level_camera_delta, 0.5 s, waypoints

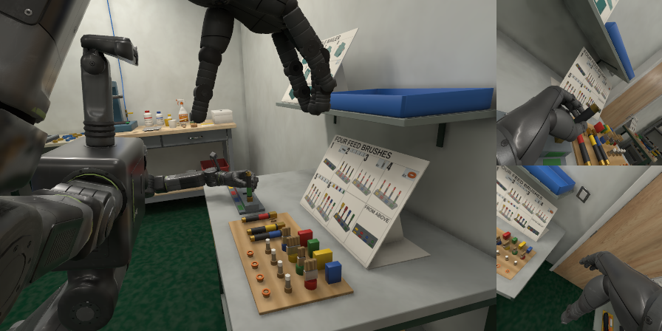R 7 20 287, 0 100 0, 98 0 21, 96, tips 15 -12 123, 21 106 124, 4 106 125, -13 107 122, -28 104 102. L -23 353 984, 30 3 -95, -95 10 -30, 14, tips 15 -33 124, 21 -62 125, 4 -61 125, -12 -59 121, -28 -60 110. Base. Camera 462, -2 28 96, 100 7 0

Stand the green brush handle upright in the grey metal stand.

R500500500500499501500 L498514500500500500486t500482494i500509497m500506498r500503499l500500500 B500500500
